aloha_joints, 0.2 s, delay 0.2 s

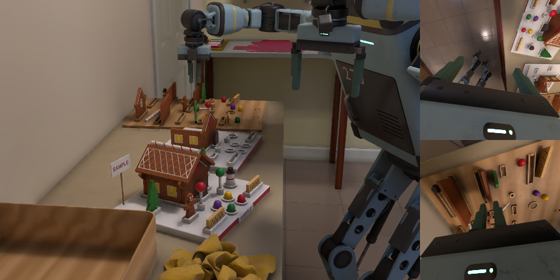R joints 99 85 -73 96 -91 93 128, 419 -556 106, 0 0 -100, -88 47 0, 16. L joints 148 58 -100 118 -66 98 -80, 401 272 265, 0 0 -100, 64 -77 0, 110. Torso joints 433. Base. Camera 920 1105 501, -30 -89 -34, -95 32 -1
[2.578, 1.015, -1.749, 2.055, -1.144, 1.715, -1.404, 1.00, 1.722, 1.488, -1.269, 1.668, -1.585, 1.616, 2.237, 0.14, 0.433, 0.000, 0.000, 0.000]

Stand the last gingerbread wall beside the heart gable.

[2.578, 1.015, -1.749, 2.055, -1.144, 1.715, -1.405, 1.00, 1.649, 1.485, -1.304, 1.665, -1.602, 1.507, 2.230, 0.14, 0.433, 0.000, 0.000, 0.000]
